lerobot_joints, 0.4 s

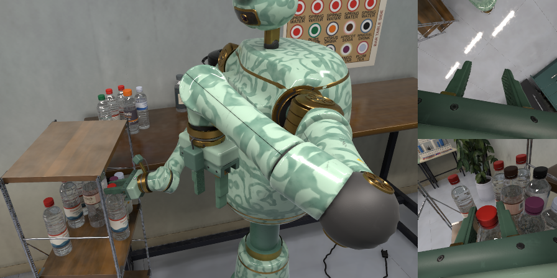R joints 20 26 -62 96 -17 -97 -56, 480 -213 1142, 88 -41 -25, -42 -91 1, 29. L joints 103 74 -76 140 -115 132 -132, 252 288 1429, -1 1 -100, -47 88 1, 50. Torso joints 643. Base. Camera 379 815 1839, -21 -86 -47, -97 25 -3
{"right_j1.pos": 19.7, "right_j2.pos": 26.2, "right_j3.pos": -61.9, "right_j4.pos": 95.8, "right_j5.pos": -17.4, "right_j6.pos": -96.9, "right_j7.pos": -56.4, "right_grip.pos": 27, "left_j1.pos": 103.2, "left_j2.pos": 74.5, "left_j3.pos": -76.0, "left_j4.pos": 139.7, "left_j5.pos": -115.1, "left_j6.pos": 132.1, "left_j7.pos": -131.6, "left_grip.pos": 46, "t1.pos": 643.0, "forward.pos": 0.0, "left.pos": 0.0, "turn_left.pos": 0.0}

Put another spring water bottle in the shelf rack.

{"right_j1.pos": 28.0, "right_j2.pos": 25.8, "right_j3.pos": -62.0, "right_j4.pos": 85.3, "right_j5.pos": -15.3, "right_j6.pos": -87.3, "right_j7.pos": -58.1, "right_grip.pos": 18, "left_j1.pos": 103.2, "left_j2.pos": 74.6, "left_j3.pos": -75.9, "left_j4.pos": 139.9, "left_j5.pos": -114.9, "left_j6.pos": 132.1, "left_j7.pos": -131.5, "left_grip.pos": 46, "t1.pos": 642.9, "forward.pos": 0.0, "left.pos": 0.1, "turn_left.pos": 0.0}
